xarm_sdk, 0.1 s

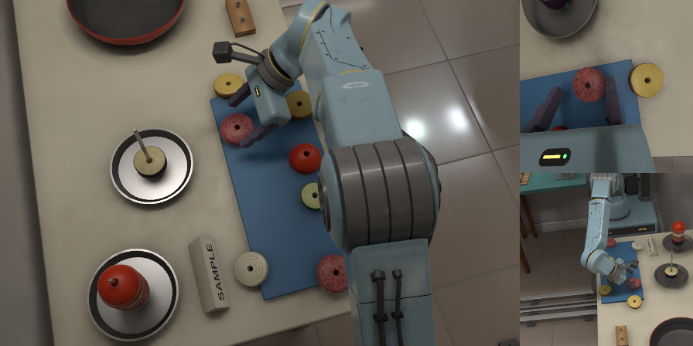R 697 31 50, 0 65 -76, 100 0 -1, 67. Camera 301 118 778, 34 -12 -93, -27 -96 2
arm.set_servo_cartesian([697.4, 30.9, 50.0, -179.6, -40.5, 89.5])
arm.set_gripper_position(792)

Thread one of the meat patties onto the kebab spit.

arm.set_servo_cartesian([697.8, 29.6, 48.1, -179.7, -40.3, 89.4])
